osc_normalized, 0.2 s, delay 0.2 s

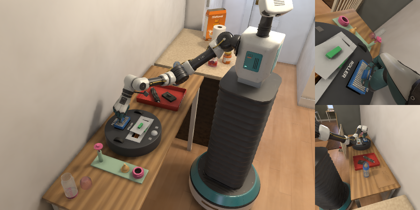R 576 -534 117, 6 -16 -99, 98 19 3, 16, tips 14 26 124, 15 69 125, 7 45 64, -10 43 57, -22 41 52. Base. Camera 1417 249 1126, -66 -42 -62, -55 84 1

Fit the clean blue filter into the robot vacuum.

[-0.005, -0.009, -0.101, 0.000, 0.000, 0.000, 0.98, 0.000, 0.000, 0.000, 0.000, 0.000, 0.000, 0.000, 0.000, 0.000, 0.000, 0.000, 0.000, 0.000, 0.000, 0.000, 0.000, 0.000, 0.000]
